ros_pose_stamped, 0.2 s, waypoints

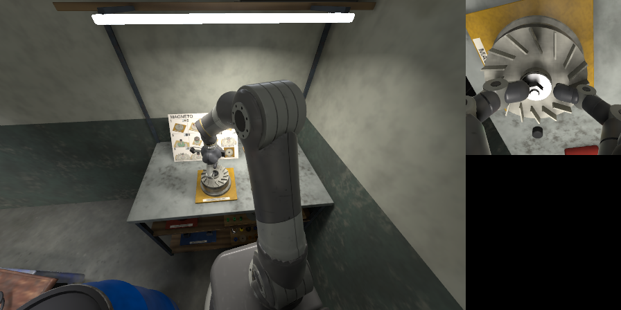R 550 103 114, 0 0 -100, 92 -40 0, 27, tips 0 -29 159, 30 124 157, 0 22 160, -30 122 159. Camera 17 137 752, 69 -18 -70, -25 -97 0
pose: {position: {x: 0.5503, y: 0.1028, z: 0.1138}, orientation: {x: -0.838, y: -0.546, z: 0.000, w: 0.002}}
gripper: {position: 0.0274}
thumb: {thumb_x: 0.0000, thumb_y: -0.0286, thumb_z: 0.1590}
index: {index_x: 0.0303, index_y: 0.1244, index_z: 0.1573}
middle: {middle_x: 0.0000, middle_y: 0.0220, middle_z: 0.1603}
ring: {ring_x: -0.0303, ring_y: 0.1224, ring_z: 0.1591}

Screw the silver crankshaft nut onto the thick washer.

pose: {position: {x: 0.5491, y: 0.1169, z: 0.1126}, orientation: {x: -0.838, y: -0.546, z: -0.001, w: 0.000}}
gripper: {position: 0.0215}
thumb: {thumb_x: 0.0000, thumb_y: -0.0226, thumb_z: 0.1570}
index: {index_x: 0.0303, index_y: 0.1236, index_z: 0.1574}
middle: {middle_x: 0.0000, middle_y: 0.0217, middle_z: 0.1597}
ring: {ring_x: -0.0303, ring_y: 0.1256, ring_z: 0.1559}
